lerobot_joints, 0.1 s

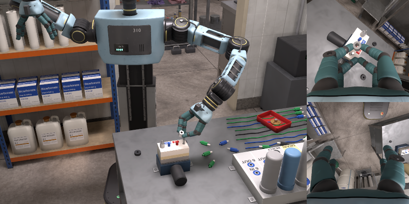R joints 167 58 -130 96 -51 115 123, 363 -330 490, 0 0 -100, 0 100 0, 112, tips 19 -66 131, 19 66 131, -19 66 131, -19 -66 131. L joints 64 67 -74 92 -62 53 -120, 538 235 157, 27 -66 -70, -67 -65 35, 12, tips 18 12 131, 19 -16 131, -19 -6 128, -19 7 128. Torso joints 771. Base. Camera 1599 171 908, -86 -4 -50, -3 100 -2
{"right_j1.pos": 167.2, "right_j2.pos": 58.0, "right_j3.pos": -130.3, "right_j4.pos": 96.1, "right_j5.pos": -51.2, "right_j6.pos": 115.4, "right_j7.pos": 123.1, "right_grip.pos": 100, "right_thumb_x.pos": 18.6, "right_thumb_y.pos": -65.9, "right_thumb_z.pos": 131.1, "right_index_x.pos": 18.6, "right_index_y.pos": 65.7, "right_index_z.pos": 131.2, "right_middle_x.pos": -18.6, "right_middle_y.pos": 65.7, "right_middle_z.pos": 131.2, "right_ring_x.pos": -18.6, "right_ring_y.pos": -65.7, "right_ring_z.pos": 131.2, "left_j1.pos": 64.2, "left_j2.pos": 67.2, "left_j3.pos": -74.1, "left_j4.pos": 92.0, "left_j5.pos": -62.2, "left_j6.pos": 53.0, "left_j7.pos": -119.6, "left_grip.pos": 10, "left_thumb_x.pos": 18.4, "left_thumb_y.pos": 12.2, "left_thumb_z.pos": 130.6, "left_index_x.pos": 18.6, "left_index_y.pos": -15.6, "left_index_z.pos": 131.2, "left_middle_x.pos": -18.6, "left_middle_y.pos": -5.8, "left_middle_z.pos": 128.4, "left_ring_x.pos": -18.6, "left_ring_y.pos": 6.7, "left_ring_z.pos": 128.1, "t1.pos": 770.9, "forward.pos": 0.0, "left.pos": 0.0, "turn_left.pos": 0.0}

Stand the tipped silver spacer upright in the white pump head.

{"right_j1.pos": 167.2, "right_j2.pos": 58.0, "right_j3.pos": -130.3, "right_j4.pos": 96.1, "right_j5.pos": -51.2, "right_j6.pos": 115.4, "right_j7.pos": 123.1, "right_grip.pos": 100, "right_thumb_x.pos": 18.6, "right_thumb_y.pos": -65.8, "right_thumb_z.pos": 131.2, "right_index_x.pos": 18.6, "right_index_y.pos": 65.7, "right_index_z.pos": 131.2, "right_middle_x.pos": -18.6, "right_middle_y.pos": 65.7, "right_middle_z.pos": 131.2, "right_ring_x.pos": -18.6, "right_ring_y.pos": -65.7, "right_ring_z.pos": 131.2, "left_j1.pos": 62.3, "left_j2.pos": 65.8, "left_j3.pos": -71.2, "left_j4.pos": 89.6, "left_j5.pos": -62.7, "left_j6.pos": 54.6, "left_j7.pos": -144.9, "left_grip.pos": 0, "left_thumb_x.pos": 18.3, "left_thumb_y.pos": 4.9, "left_thumb_z.pos": 127.7, "left_index_x.pos": 18.6, "left_index_y.pos": -2.4, "left_index_z.pos": 126.3, "left_middle_x.pos": -18.6, "left_middle_y.pos": -0.4, "left_middle_z.pos": 125.9, "left_ring_x.pos": -18.6, "left_ring_y.pos": 1.6, "left_ring_z.pos": 125.6, "t1.pos": 770.9, "forward.pos": 0.0, "left.pos": 0.0, "turn_left.pos": 0.0}
